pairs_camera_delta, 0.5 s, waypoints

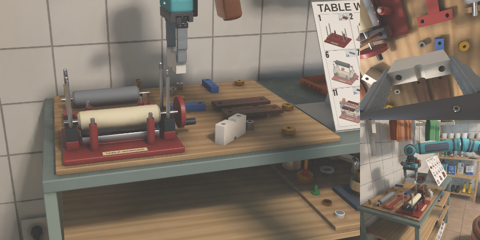R -8 -150 1029, 1 93 36, -25 -34 90, 83. Camera 1149, -1 -94 -35

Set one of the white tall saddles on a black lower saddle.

position x=-23 y=-23 z=-119 rotation rx=-0.3 ry=-0.1 rz=+0.1 grip=-6
